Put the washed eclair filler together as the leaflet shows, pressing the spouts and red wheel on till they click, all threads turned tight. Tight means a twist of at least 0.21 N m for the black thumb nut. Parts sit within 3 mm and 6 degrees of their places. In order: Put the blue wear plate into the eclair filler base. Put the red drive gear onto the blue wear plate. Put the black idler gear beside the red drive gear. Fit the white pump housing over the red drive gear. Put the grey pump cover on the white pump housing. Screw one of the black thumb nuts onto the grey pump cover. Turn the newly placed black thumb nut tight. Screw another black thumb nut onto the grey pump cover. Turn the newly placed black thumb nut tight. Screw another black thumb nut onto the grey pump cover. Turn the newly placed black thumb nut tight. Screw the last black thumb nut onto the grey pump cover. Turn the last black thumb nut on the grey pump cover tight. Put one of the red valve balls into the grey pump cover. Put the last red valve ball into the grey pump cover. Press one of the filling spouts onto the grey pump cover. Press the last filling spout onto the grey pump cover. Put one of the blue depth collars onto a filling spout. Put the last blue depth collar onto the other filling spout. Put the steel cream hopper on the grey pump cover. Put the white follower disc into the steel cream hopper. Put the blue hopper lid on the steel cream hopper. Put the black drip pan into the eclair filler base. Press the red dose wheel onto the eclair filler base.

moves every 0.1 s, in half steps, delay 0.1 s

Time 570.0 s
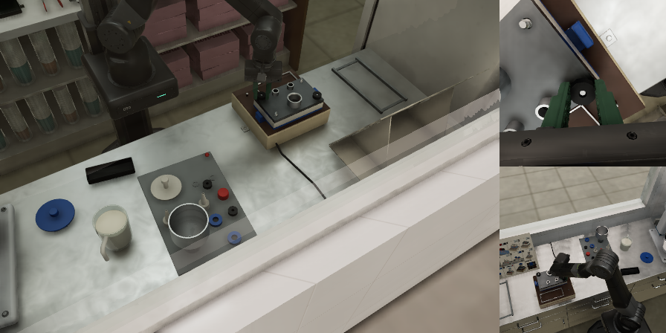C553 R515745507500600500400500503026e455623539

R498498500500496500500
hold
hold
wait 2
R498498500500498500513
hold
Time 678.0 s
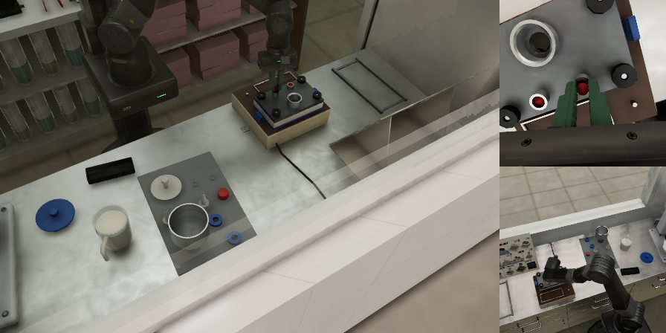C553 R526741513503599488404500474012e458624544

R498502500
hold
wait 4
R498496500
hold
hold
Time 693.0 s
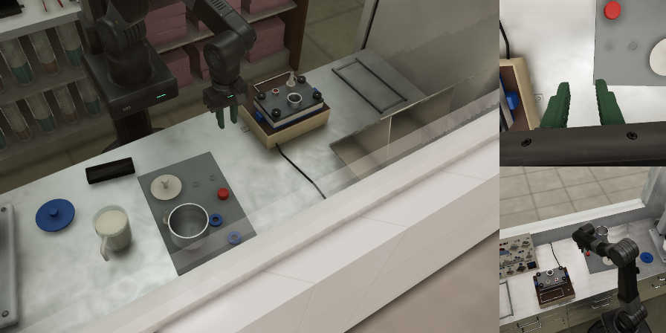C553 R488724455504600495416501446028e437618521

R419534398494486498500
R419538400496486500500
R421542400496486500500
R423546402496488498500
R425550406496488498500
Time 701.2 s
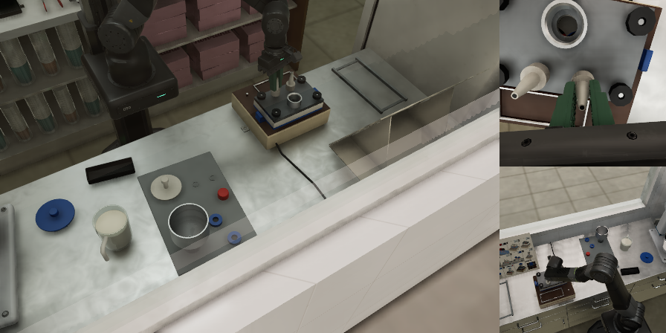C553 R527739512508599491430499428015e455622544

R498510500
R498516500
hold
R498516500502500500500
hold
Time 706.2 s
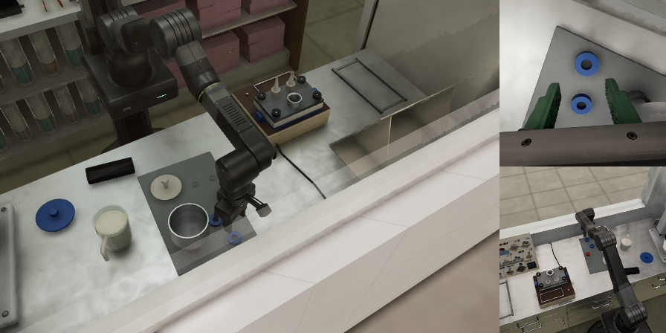C553 R497752397500600501444501417050e458664475

hold
hold
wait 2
R500498504
hold
hold
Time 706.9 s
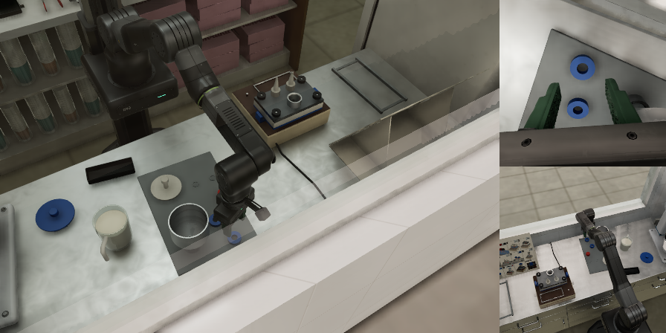C553 R496754396500600500444500417050e458665475

R500502502
R500518502
R500538500
R500556500
R500566502
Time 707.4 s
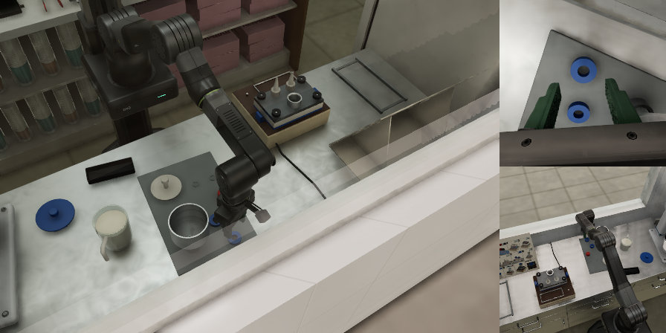C553 R497758396500600500444500417050e459667474

R500554502
R500536502
R498516502
hold
hold
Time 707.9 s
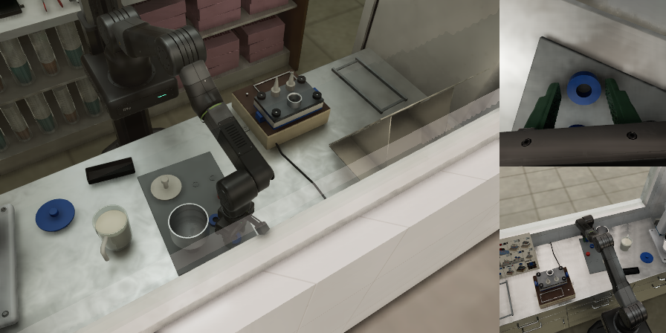C553 R497771396500600500444500417050e461673472

hold
R500498502500500500460
R500498502500500500460
R500498502500500500460
hold
R498498500500500500463
hold
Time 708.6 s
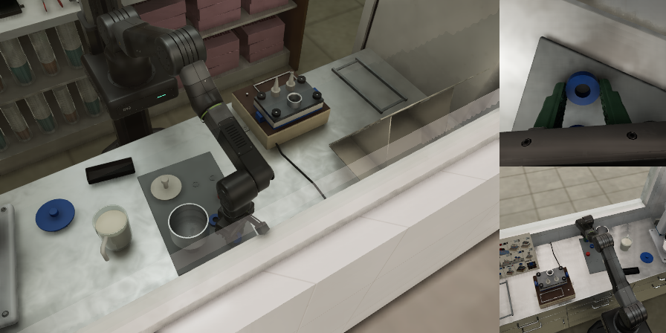C553 R497771396500600500444500417036e461673472

R498484502
R500460502
R500426504
R500394506
R506380525
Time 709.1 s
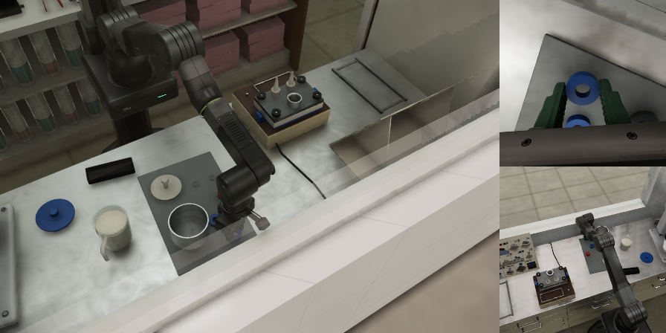C553 R497763396500600500443500417036e460669473

R518388557
R528406586
R532424605
R536440615
R539450619
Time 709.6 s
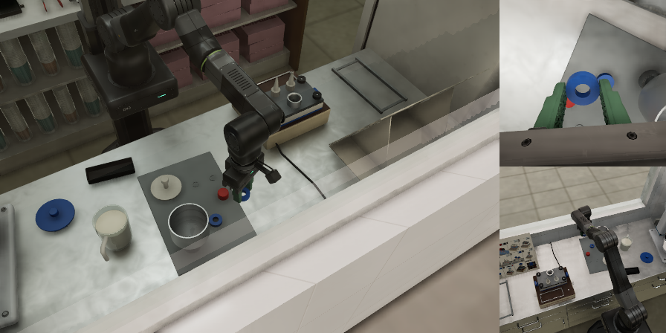C553 R502735413500600500444500417036e457648489

R539458623
R541466625
R541470625
R541474625
R539478627
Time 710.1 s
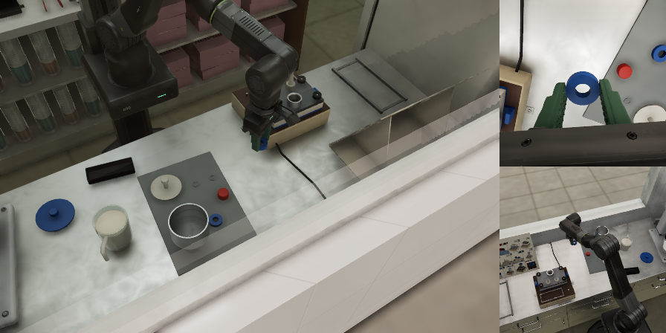C553 R514725446500600500443500418036e456632510

R539482627
R541484627
R541488627
R541492627
R541494627
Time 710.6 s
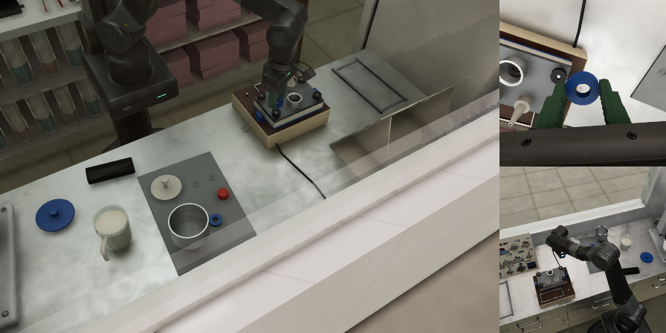C553 R525720481500600500443500418036e455625529

R541500627
R539504625
R532512609
R524522580
R515520547
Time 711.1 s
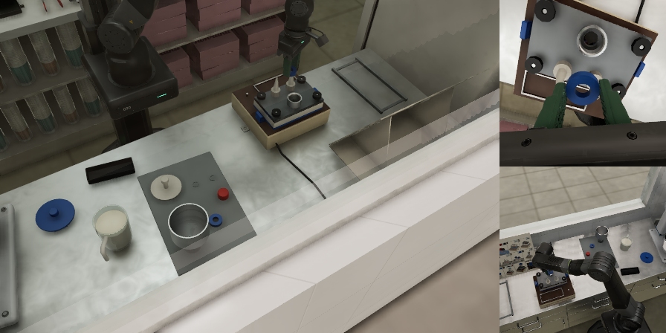C553 R536721511500600500443500418036e458624543

R505510520
hold
hold
hold
hold
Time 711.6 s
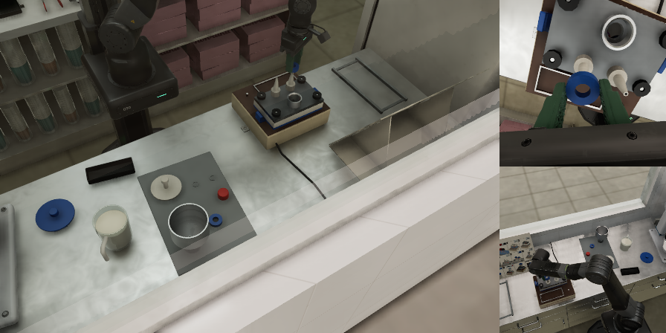C553 R539724520500600501443500418036e459625545

hold
R496498498
hold
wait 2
R498514500
R498528500
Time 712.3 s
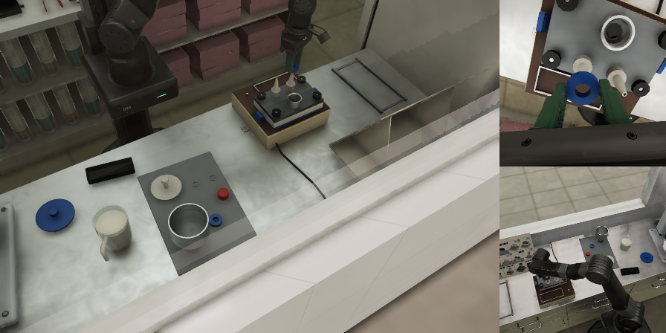C553 R539725520500600500443500417036e459625545

R500536500
R498534500
R498534500500498498500
R498534500
R498534502
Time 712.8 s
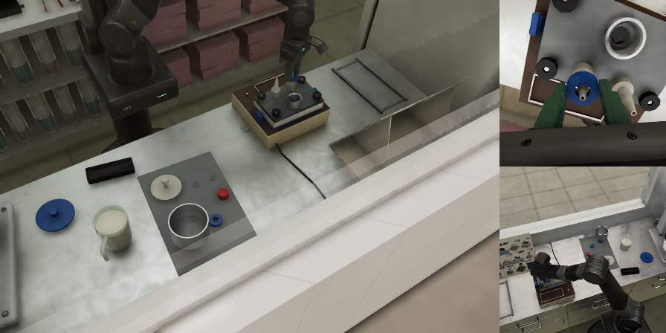C553 R539735520500600501444501417036e463627545

R498528502
R496516500
hold
hold
hold
R498500500500500500513
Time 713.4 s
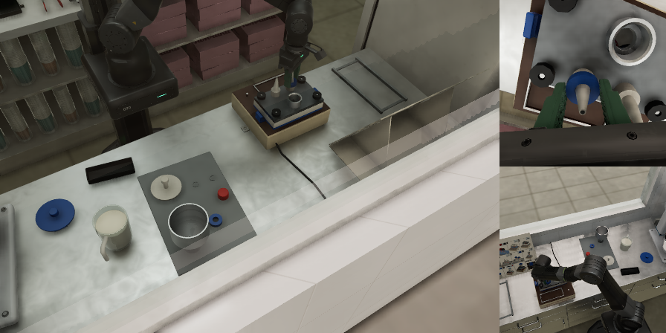C553 R539739520500600501444501417036e466629544

hold
hold
hold
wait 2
R496484502
R498462502
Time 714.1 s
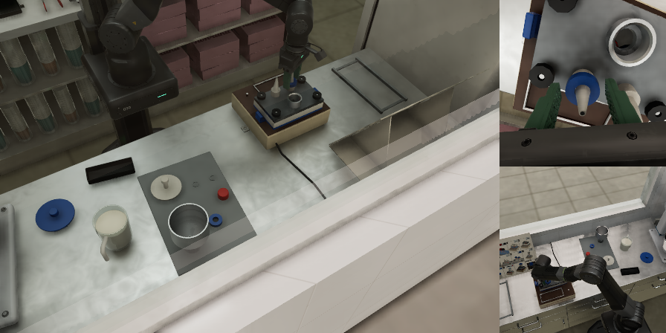C553 R539740520500600501444501417049e466629544

R494432494500504500500
R489406481500508500500
R475402458498516500500
R461418427498530498500
R449446402498540498500
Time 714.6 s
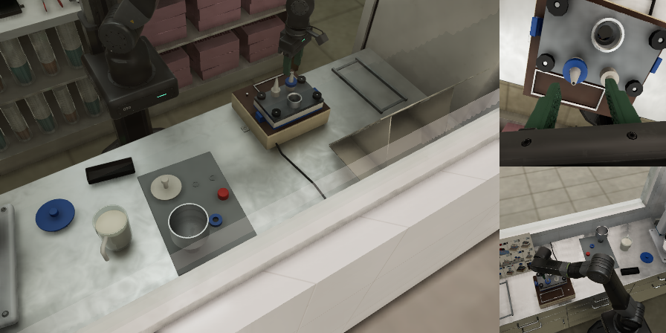C553 R538723517501600500441501419049e457623544

R444474390498544498500
R442496385496546498500
R442508385496548498500
R442518385496546500500
R442526385496546500500
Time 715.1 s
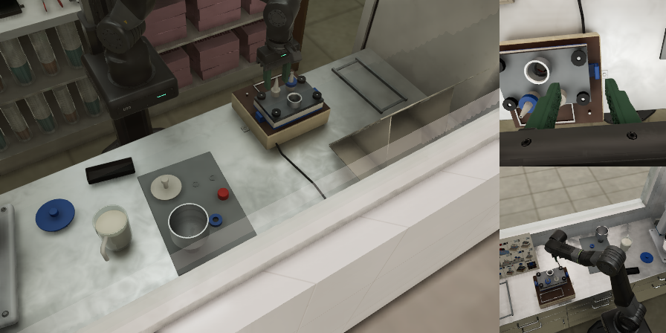C553 R522715486503600497412501452049e449620533

R442532387496546500500
R442536391494544500500
R444538392494544500500
R444542392496544500500
R444548394496544500500
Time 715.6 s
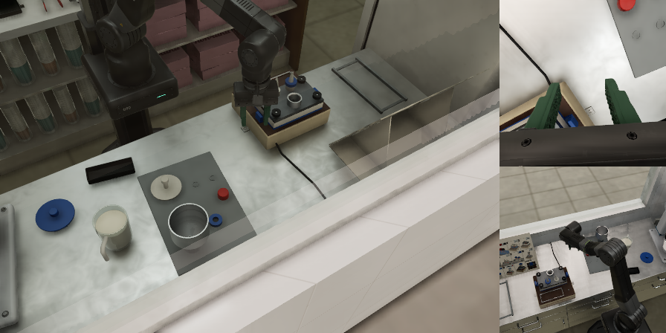C553 R507724456501600493400500494049e449624519

R444552396496542500500
R445554398496542502500
R447558400494542502500
R449562404494540502500
R453566408496536502500
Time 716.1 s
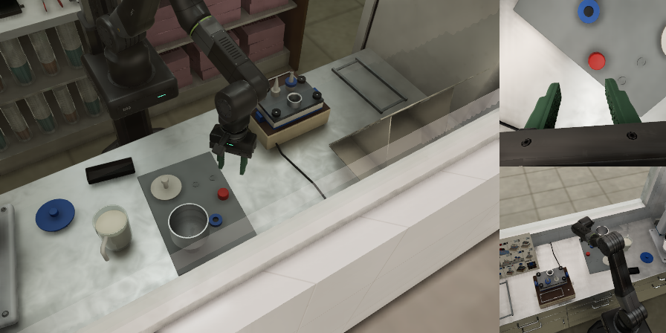C553 R492739427497600491406500534049e451635500

R461566425496530502500
R472562450498522500500
R484542473498512500500
hold
R500500500
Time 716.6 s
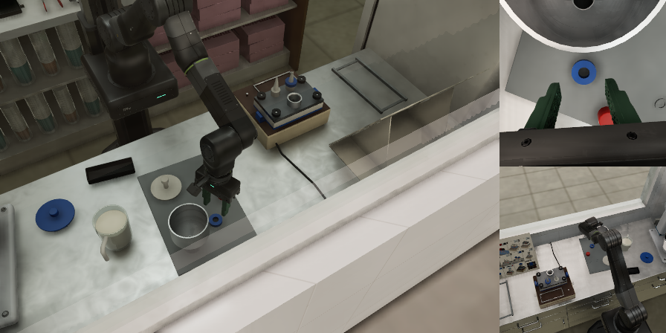C553 R483755409493599491417500556049e453648485

hold
hold
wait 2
R500498504
hold
R500498502
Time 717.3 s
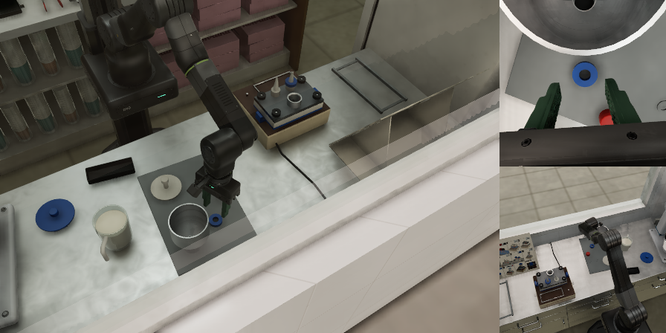C553 R483755409493599490417500556049e453648485

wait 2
R498518502
R496536504
R496552504
R496558502
R498548502
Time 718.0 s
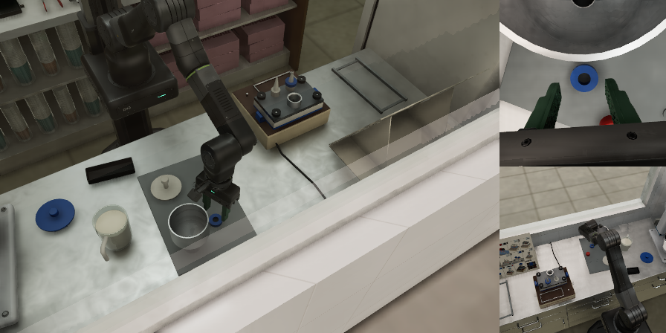C553 R483763409493599490417500556049e455651483

R498532502
R500514502
hold
hold
hold
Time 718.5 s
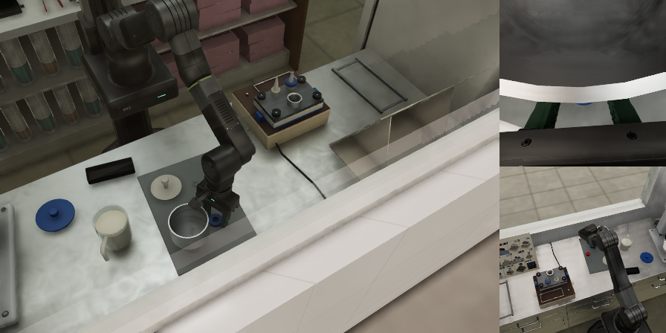C553 R483771409493599490417500556049e457655481

R498498502500500500460
R498498502500500500460
R498498500500500500460
hold
R500500502500500500461
hold
R500486502
R498462502
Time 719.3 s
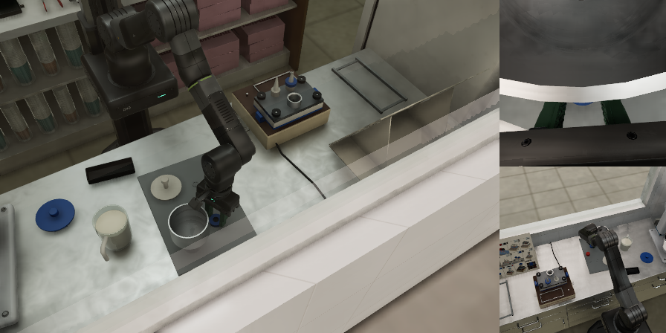C553 R483770409493599490417500556035e457655481

R500430502
R502400506
R508388525
R520392554
R532408581
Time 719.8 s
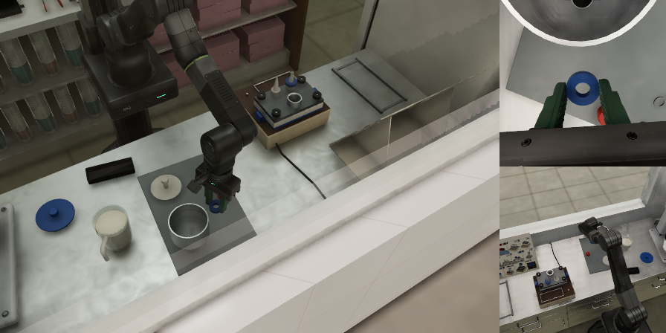C553 R484750411494599490417500556035e452644488

R541426597
R544442608
R546452612
R546458614
R546464616
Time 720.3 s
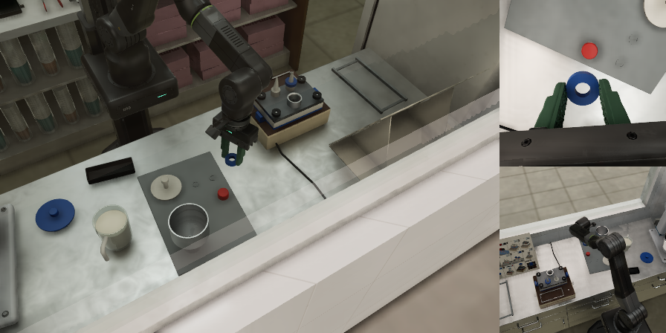C553 R495731437493599489417500556035e450629509

R547470618
R547474618
R547478618
R547480618
R549484620
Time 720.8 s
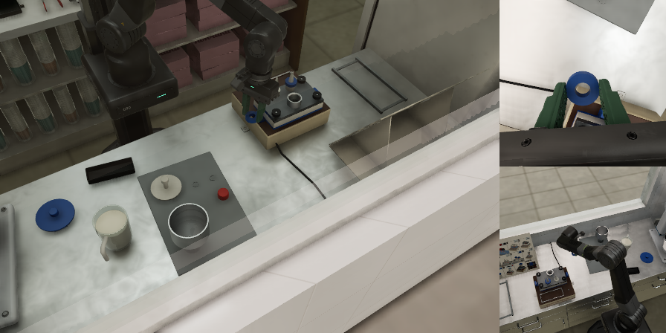C553 R508723469493599489417500556035e449622527

R547488620
R547494618
R548500616
R541508601
R530516576
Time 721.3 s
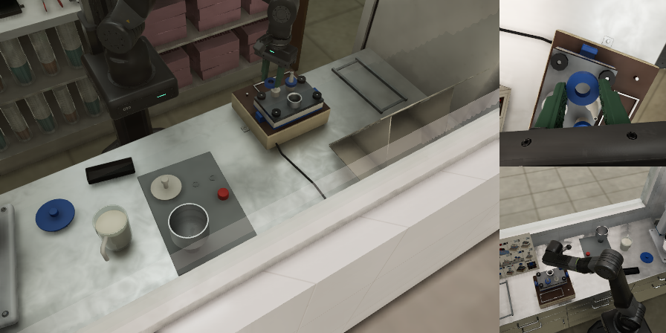C553 R522721501493599489417500556035e451620541

R517516545
R505508518
hold
hold
hold
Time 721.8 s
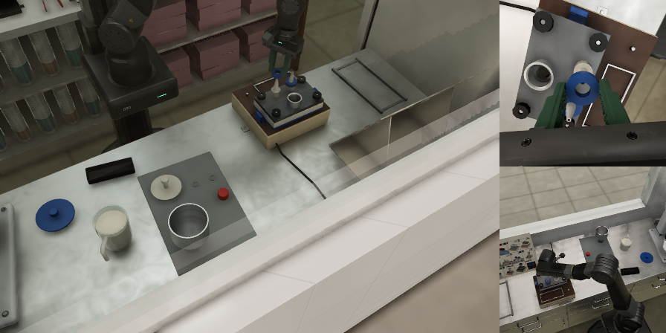C553 R527724513493599490417500556035e454621545

hold
R498500498
hold
hold
R496498500
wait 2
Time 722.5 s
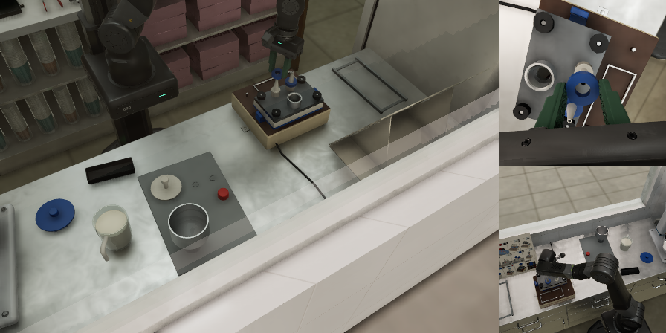C553 R527724512493599490417500556035e454621545

R498512500
R496528500
R496536502
R498534502
R498534500
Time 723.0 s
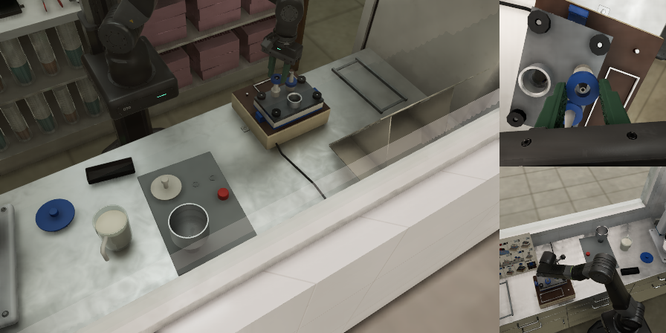C553 R526730512493599490417500556035e456623544

R498534500
R496532500
R496528500
R498516500
hold
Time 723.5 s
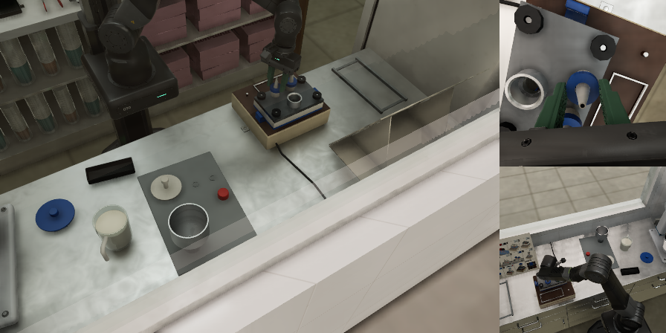C553 R526739512493599490417500556035e461625544

hold
R498500502500500500540
R498500500500500500540
R498500500500500500540
R498498500500500500540
R496498500500500500540
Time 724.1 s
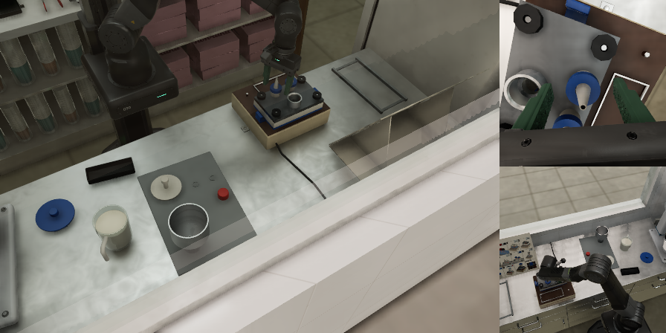C553 R526739512493599490417500556075e461626544

R498498500500500498535
hold
R498498500500500500500
hold
hold
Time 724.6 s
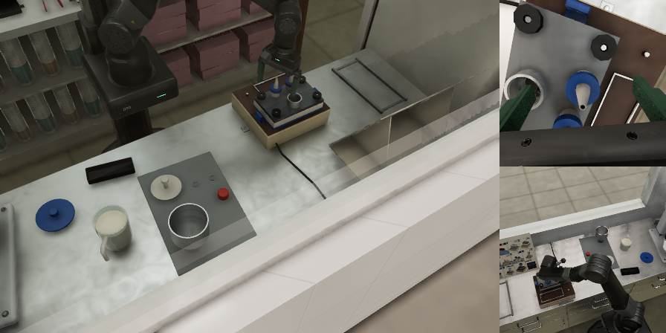C553 R527739512493599490417500556110e461626544

R496484500
R496458500
R487438481500498500500
R474430448502496498500
R458436417502494498500
R446452394502492498500
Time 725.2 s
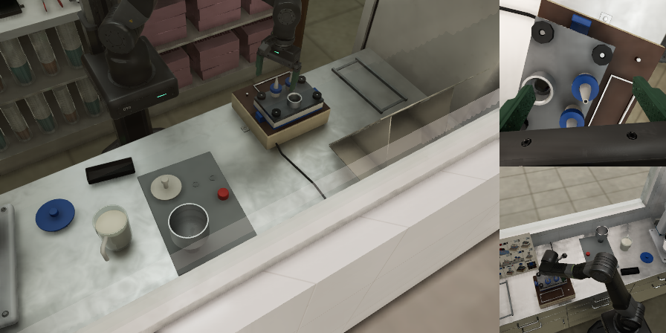C553 R524728507494599490416500555110e454622542

R441470381502490498500
R441480377502490498500
R441486377502490500500
R439490377502490500500
R437496377502490498500
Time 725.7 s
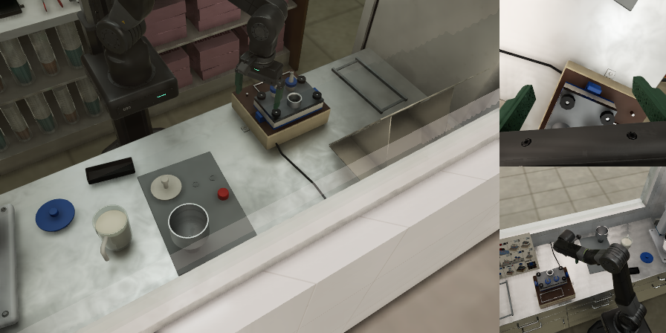C553 R509720476496600493412500547110e446619530

R437498375502490498500
R439500375502490498500
R439504377502490500500
R439506379502490500500
R439508379502490498500
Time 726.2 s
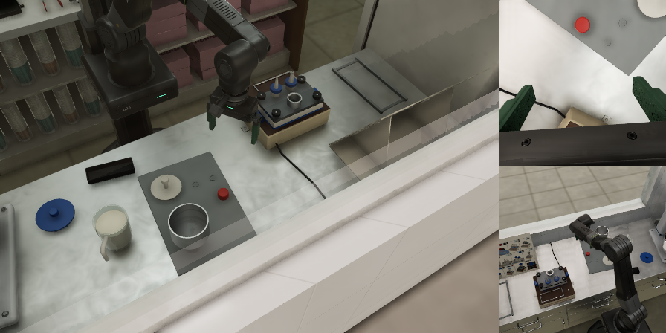C553 R492719441498600496408500538110e444624513

R439510379502490498500
R439514379502490500500
R441520379502490500500
R441524381502490498500
R447528398500492498500
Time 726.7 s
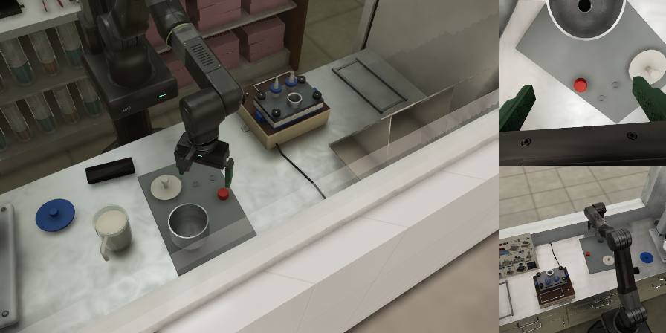C553 R478723411499600499405500530110e442637490

R461534425500494500500
R479528456
R491512483
hold
hold
